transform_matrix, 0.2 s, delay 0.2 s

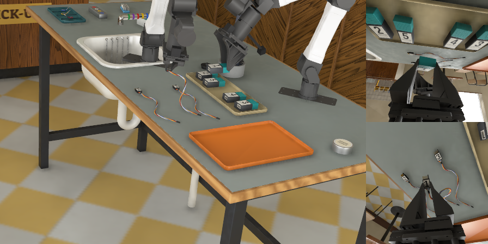R 318 -133 94, -7 -12 -99, -41 91 -8, 15. L 205 31 100, 40 -42 -81, 75 67 2, 38. Camera 2092 467 783, -87 -26 -43, -33 94 10
right matrix: -0.911 -0.406 -0.073 0.318 -0.396 0.910 -0.123 -0.133 0.117 -0.083 -0.990 0.094; gripper: 0.015
left matrix: -0.532 0.745 0.402 0.205 0.617 0.666 -0.419 0.031 -0.580 0.025 -0.814 0.100; gripper: 0.038

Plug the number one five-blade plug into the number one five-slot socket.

right matrix: -0.985 -0.134 -0.109 0.308 -0.129 0.990 -0.057 -0.131 0.115 -0.042 -0.992 0.099; gripper: 0.005
left matrix: -0.482 0.796 0.367 0.215 0.652 0.605 -0.456 0.028 -0.585 0.019 -0.811 0.108; gripper: 0.028
